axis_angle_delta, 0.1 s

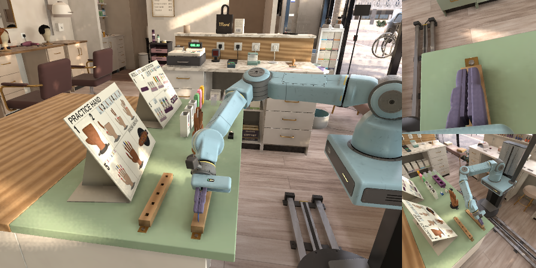R 590 315 58, 0 82 -58, 100 1 0, 1. Base. Camera 495 876 514, 14 -91 -40, -99 -16 0

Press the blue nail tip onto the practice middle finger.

position: 0.1 -0.7 2.4; rotation: -0.11 -0.48 0.87 0.1; gripper: 0.0
base: 0.0 0.0 0.0
